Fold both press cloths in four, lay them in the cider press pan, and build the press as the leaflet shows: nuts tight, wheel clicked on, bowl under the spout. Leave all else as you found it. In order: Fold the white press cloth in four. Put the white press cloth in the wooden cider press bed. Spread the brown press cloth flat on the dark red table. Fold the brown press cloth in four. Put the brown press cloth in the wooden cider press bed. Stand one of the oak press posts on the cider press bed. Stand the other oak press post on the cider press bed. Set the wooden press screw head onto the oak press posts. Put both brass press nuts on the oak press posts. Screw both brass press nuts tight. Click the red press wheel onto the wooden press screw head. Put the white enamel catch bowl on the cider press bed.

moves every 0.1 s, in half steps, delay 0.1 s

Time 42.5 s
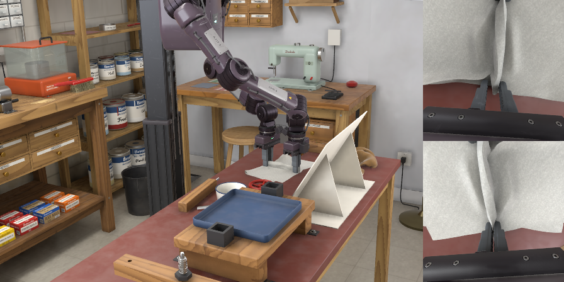C518 R573691733500600500567500574003e513586698 L547691755500600500433500426020e498601823

L497504503500500500493
L497504503500500500495
hold
hold
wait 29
R496478499 L498476502
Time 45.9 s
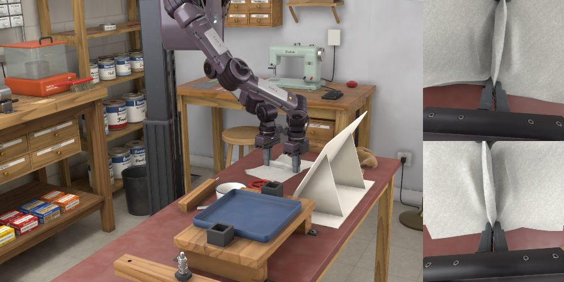C518 R573691733500600500567500574003e513586698 L547691755501600499433500426004e498601823

R496452501 L500450502
R496434501 L500434500502502498500
R494428499502504498500 L500428502505504497500
R495422497505510495500 L503420503505508495500
R493418496508514492500 L509416504508514492500
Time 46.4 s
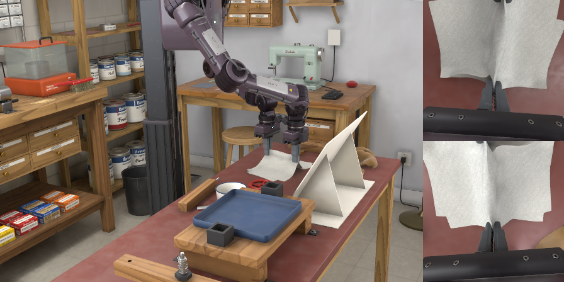C518 R572678733501600501568498573003e510586691 L547678756502600501432502427003e497601828

R496420491509518490500 L516420500509520488500
R499426485507524489500 L526426496509524488500
R504434482505530487500e468506480 L537434492507530487500
R507440477506536485500 L544440487506536485500
R508444475504540484500 L549444484504538484500
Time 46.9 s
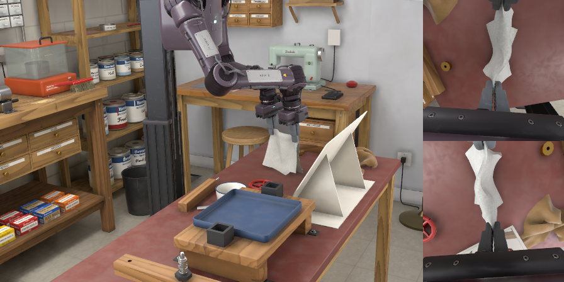C518 R572657729513599506581486557003e501587682 L554656755513599506419515443003e506600833

R508444473504540484500 L551444483504538484500
R508444473504540484500 L551444485504538484500
R510444474504540484500 L551444483504540482500
R508446473504538482500 L551446483504540482500
R508446473504538482500 L549444483504538484500
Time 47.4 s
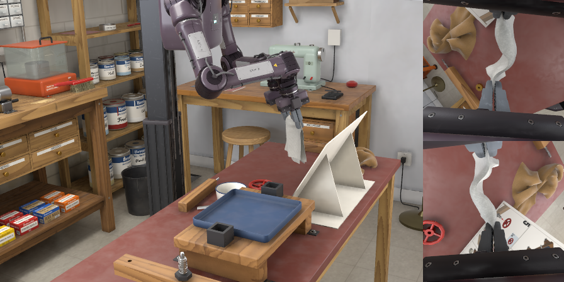C518 R575641722530595502593471523003e493588678 L568641750530595502407530477003e517598832

R508444473504540484500 L549444483504538484500
R510442476504538484500e505502505 L547444482504538484500
R508450481503532486500e535458453 L542452485504534484500
R506458481501528488500e561416413 L536460488503528488500
R503466476500526490500e559408423 L533464489502524490500
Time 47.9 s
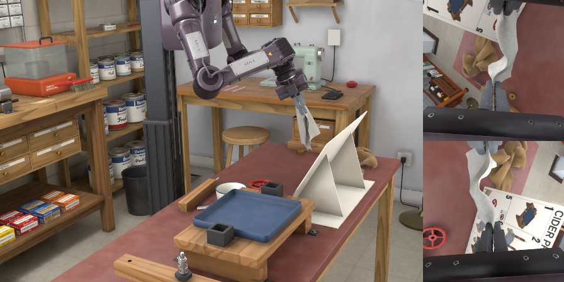C518 R577627715543590493589456489003e493585673 L581626745543590492411544512003e524596830

R497482485501516496500e534444461 L516478493499514494500
Re513480489
L497498503500500498500
hold
hold
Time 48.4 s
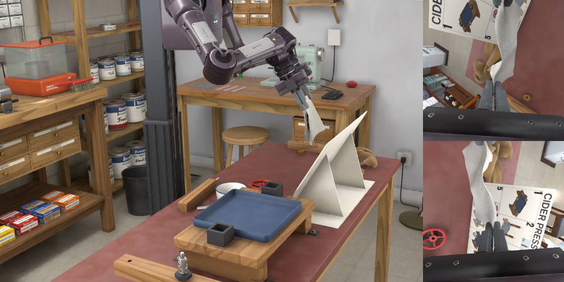C518 R578622711546588487585452478003e501573663 L586621743547588488415548522003e525596829

hold
hold
hold
B500496499
B499489496
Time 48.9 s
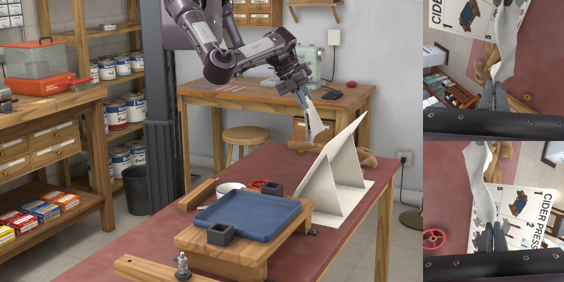C518 R578622711546588487585452478003e501573663 L586622743547588488415548522003e525596829

B498481493
B497474491
R495498493502500498500 B496467488
B495461486
B494455484
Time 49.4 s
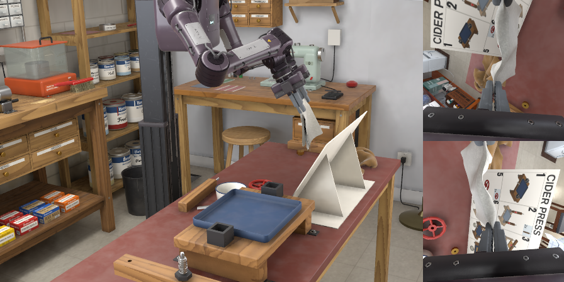C518 R572622698546588486584452475003e493573651 L581622729546588486416548525003e523596817

B494451483
B493446481
B493443480
B492440479
B492439478
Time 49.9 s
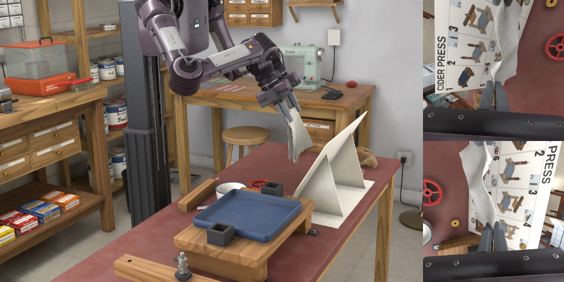C518 R556622664545588483582452469003e474573623 L567622695545588483418548530003e515596787

B492438478
B492439478
B492440478
B493442479
B493445481
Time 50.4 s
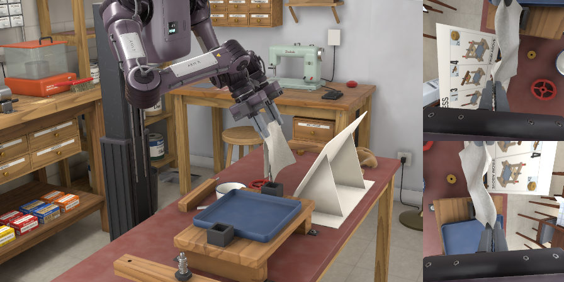C518 R532622625543588480579452462003e447573591 L546622655544588480421548538003e502596751

B494450482
B494455484
B495460486
B496466488
B497472490
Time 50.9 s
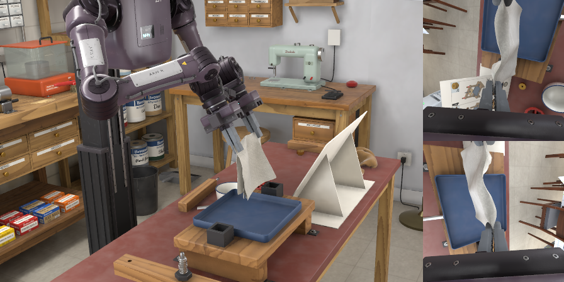C518 R512622596542588477577452457003e425573568 L528622625542588477423548543003e490596724

B498480492
B498487495
hold
hold
hold
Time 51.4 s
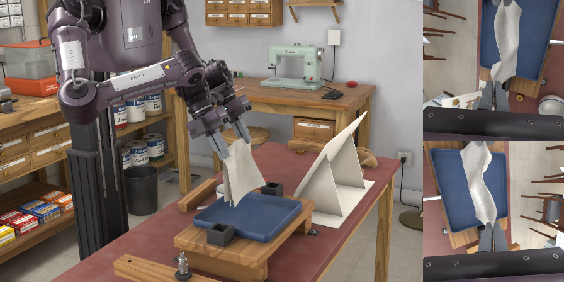C518 R504622586541588476576452455003e416573560 L520622614542588476425548545003e485596714

hold
hold
hold
hold
hold
